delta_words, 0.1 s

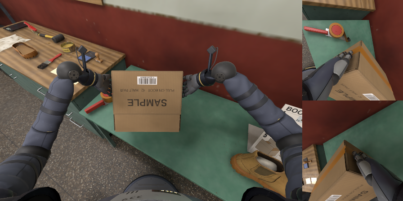R 98 403 420, -94 30 17, 35 83 44, 31, tips 55 104 75, 27 145 95, 4 156 99, -18 146 96, -40 124 84. L -128 402 421, 94 30 17, 34 -83 -44, 32, tips 55 -104 74, 27 -145 95, 4 -156 99, -18 -147 95, -40 -123 84. Base. Head 0 52. Camera 1461, 0 79 62, 100 0 0

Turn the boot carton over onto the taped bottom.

R left 4 up 3 away 17 tipnear 13 ccw 1 tipleft 2 close 16t500500500i500495505m500493507r500496505l500500500 L right 7 up 2 away 17 tipnear 13 cw 1 tipright 1 close 15i500503504m501507508r500504504l500501501 B500500500 E500499
